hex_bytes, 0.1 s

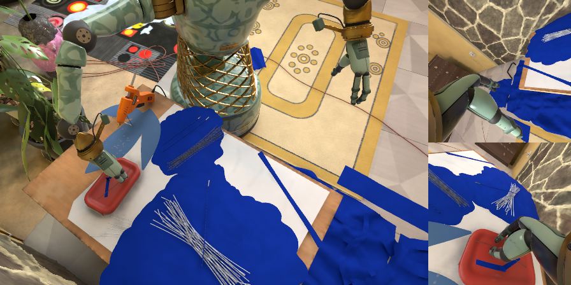R -263 736 369, 3 98 20, 66 13 -74, 5, tips 13 27 104, 13 52 105, 5 37 62. L 327 518 501, 0 100 0, -31 0 95, 81, tips 13 10 103, 18 -89 104, 3 -89 105. Camera 785, 0 84 54, 100 0 0

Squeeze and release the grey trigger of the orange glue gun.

81D7F07AC80C7E9803EF0800800800800800800800800800800800800800800800000800800800800800800800800800
